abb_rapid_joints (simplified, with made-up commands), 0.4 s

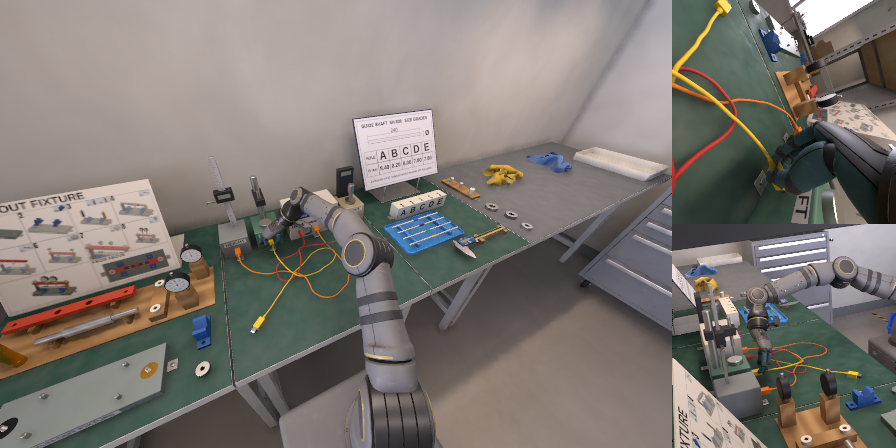R joints 24 59 46 54 4 63 -103, 630 87 44, 31 8 -95, -9 99 5, 8, tips 14 28 104, 20 46 106, 5 51 106. Torso joints 431. Base. Camera 17 123 595, 71 -33 -63, -42 -91 0
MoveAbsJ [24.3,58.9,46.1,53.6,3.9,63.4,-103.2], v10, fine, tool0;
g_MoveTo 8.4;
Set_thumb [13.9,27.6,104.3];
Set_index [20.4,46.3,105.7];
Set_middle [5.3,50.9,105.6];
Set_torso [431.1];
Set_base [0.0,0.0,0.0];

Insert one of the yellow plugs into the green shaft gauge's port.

MoveAbsJ [20.0,64.0,44.6,42.1,2.6,68.4,-102.9], v150, fine, tool0;
g_MoveTo 0.0;
Set_thumb [20.0,70.8,76.3];
Set_index [13.7,22.3,92.7];
Set_middle [3.4,27.0,91.6];
